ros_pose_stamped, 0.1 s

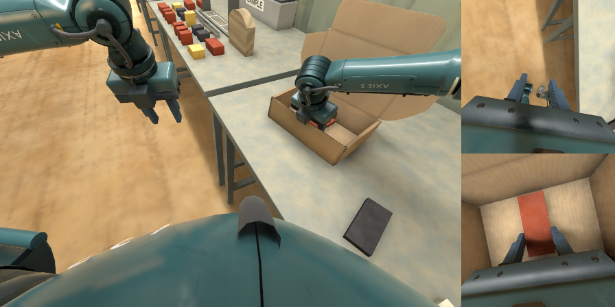R 553 -196 870, 29 -34 -89, -75 -66 1, 51. L 416 189 982, 20 -4 -98, 12 -99 7, 44. Base. Head 6 51. Camera 105 8 1256, 62 7 -78, 11 -99 0
right_pose: {position: {x: 0.5527, y: -0.1956, z: 0.8705}, orientation: {x: 0.888, y: -0.399, z: 0.208, w: 0.097}}
right_gripper: {position: 0.0515}
left_pose: {position: {x: 0.4159, y: 0.1888, z: 0.9821}, orientation: {x: 0.993, y: 0.066, z: 0.097, w: 0.029}}
left_gripper: {position: 0.0439}
base: {forward: 0.0000, left: 0.0000, turn_left: 0.000}
head: {pan: 0.107, tilt: 0.891}

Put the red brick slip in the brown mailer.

right_pose: {position: {x: 0.5526, y: -0.1956, z: 0.8684}, orientation: {x: 0.887, y: -0.399, z: 0.212, w: 0.095}}
right_gripper: {position: 0.0665}
left_pose: {position: {x: 0.4157, y: 0.1889, z: 0.9821}, orientation: {x: 0.993, y: 0.066, z: 0.097, w: 0.029}}
head: {pan: 0.107, tilt: 0.890}
